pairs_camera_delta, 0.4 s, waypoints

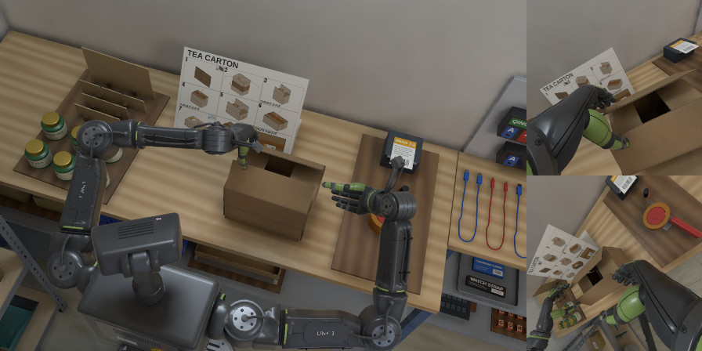R 182 30 1428, -89 -19 42, 41 11 91, 69, tips 15 4 124, 21 87 125, 4 88 125, -13 89 121, -28 93 108. L -39 -66 1566, 17 54 83, -31 82 -47, 76, tips 15 0 125, 21 -92 126, 4 -92 125, -13 -93 122, -28 -94 108. Base. Camera 1582, 7 -52 -85

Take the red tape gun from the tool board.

R: position x=+70 y=+37 z=+50 rotation rx=-11.1 ry=+16.8 rz=-7.3 grip=-7 thumb thumb_x=+0 thumb_y=+6 thumb_z=+0 index index_x=+0 index_y=-4 index_z=+0 middle middle_x=+0 middle_y=-1 middle_z=+0 ring ring_x=+0 ring_y=-3 ring_z=+0 little little_x=+0 little_y=-3 little_z=+1 | L: position x=-3 y=+18 z=+29 rotation rx=+0.0 ry=+0.1 rz=+0.0 grip=-5 thumb thumb_x=+0 thumb_y=-5 thumb_z=+0 index index_x=+0 index_y=+3 index_z=+0 middle middle_x=+0 middle_y=+2 middle_z=+0 ring ring_x=+0 ring_y=+2 ring_z=+0 little little_x=+0 little_y=+6 little_z=+1 | base forward=+0 left=+0 turn_left=+0.0
